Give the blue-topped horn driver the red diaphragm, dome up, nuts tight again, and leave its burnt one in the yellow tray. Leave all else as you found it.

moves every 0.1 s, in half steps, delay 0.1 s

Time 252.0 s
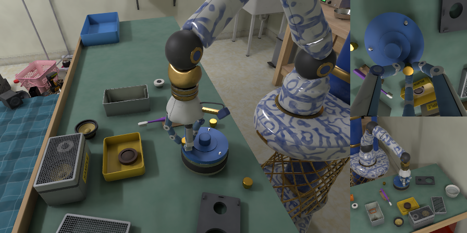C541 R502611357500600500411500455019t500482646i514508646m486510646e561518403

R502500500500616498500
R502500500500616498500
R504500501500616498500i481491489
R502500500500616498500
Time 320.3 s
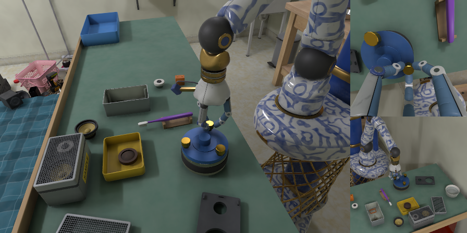C541 R520610372500600500568500574019t500482646i515509646m486509646e585509400

Rt500512495i483492491m513489492
Rt500510495i485493492m511490493
Rt500508496i488495494m510492494
R500498500500496500500t500503498i496498498m503497498
R500498500500494500500t500499500i501500500m500501500
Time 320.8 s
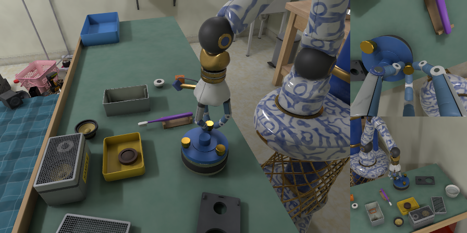C541 R520610372500600500571500570019t500482646i515509647m485510646e585509400

R500496500500488500500t500499500i501500500m499501500
R500494500500474500500t500499500i501501500m499501500
R500496500500438500500t500498500i501501500m498501500
R500498500500404500500t500497500i502501500m498501500
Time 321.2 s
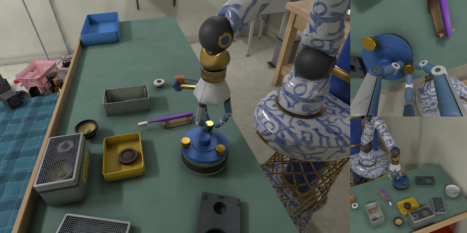C541 R520610372500600500559500581024t500480646i517510647m483511646e585509400

R500500500500388500500
R500500500500386500500t500499500i503501500
R500500500500386500500t500499500m498500500
R500500500500386500500
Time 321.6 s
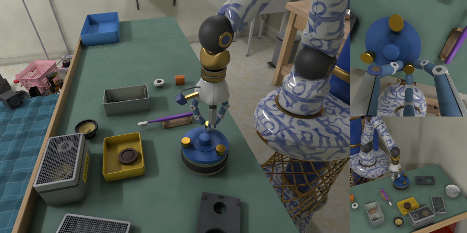C541 R520610372500600500482500598029t500478646i519511647m482512646e584508401

R502500500500386500500
R502500500500384500500
R500498500500384500500
R498498500500386500500
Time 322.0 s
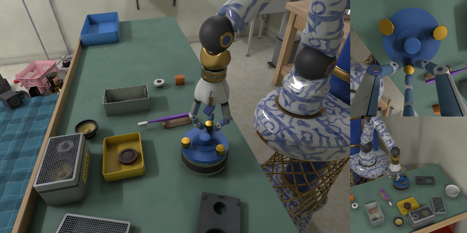C541 R520610372500600501414500551031t500477646i521512647m480512646e584508403

R500500502500386500500
R500500502500384500500
R500500500500384500500
R500500498500386500500
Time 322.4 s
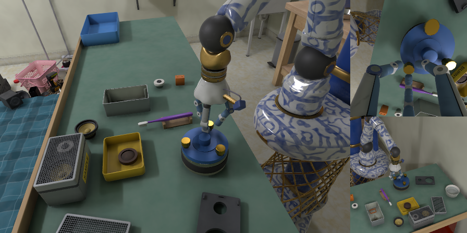C541 R520610372500600500405500468031t500477646i521512647m480512646e583508404

R500500500500386500500
R500500500500386500500
R500500500500384500500
R500498500500384500500
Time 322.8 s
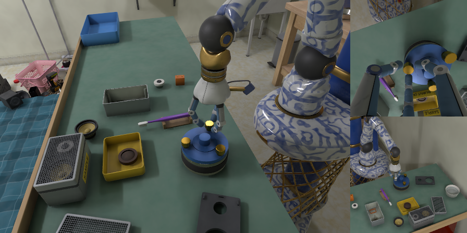C541 R520610372500600500461500408031t500477646i521512647m480512646e582508405

R500498500500386500500
R500500500500386500500
R500500500500384500500
R500500500500384502500
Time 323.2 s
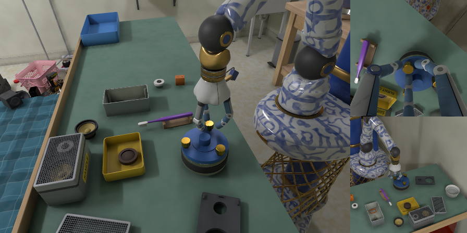C541 R520610372500600500544500410031t500477646i521512647m480512646e582509406

R500500500500386502500
R500500500500386500500
R500502500500384500500
R500504500500392500500
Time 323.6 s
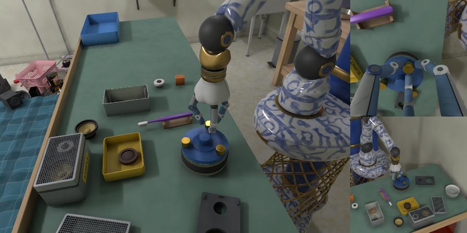C541 R520610372500600500597500474031t500477646i521512647m480512646e581509407

R502502502500432500500
hold
R500500500
hold
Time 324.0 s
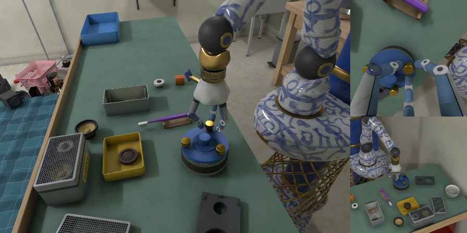C541 R520610372500600501599500515031t500477646i521512647m480512646e580509408

Rt500502500i496498499m502499500
Rt500505500i494497499m504497500
hold
R500500500500502500500t500505500i496497500m504497500
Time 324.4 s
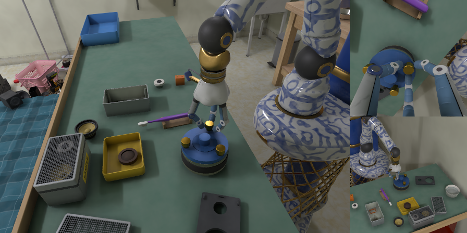C541 R520610372500600501599500515024t500480646i517510647m482510647e580509408

R500500500500504500500t500499500i501500500m504498500
R500500500500506500500t500501500i499499500m501500500
R500500500500514500500t500507497i491495496m508496496
R500500500500552500500t500512495i485492492m512493493
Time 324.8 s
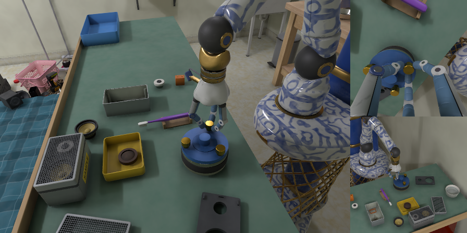C541 R520610372500600501599500511022t500481647i517510647m484509647e580509407

R500500500500592500500i485492492m513492493
R500500500500612500500t500511495i485492492m513491493
R500498500500616500500t500513494i484491491m515491491
R500498500500616500500t500514493i482490490m516490490
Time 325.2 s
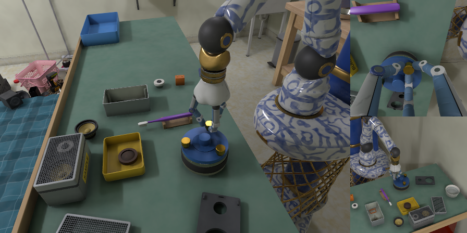C541 R520610372500600500585500447019t500482646i516509646m485509646e581509406

R500500500500616498500t500515493i481490489m517489490
R502498500500616498500
R502498500500616500500
R502500500500616500500
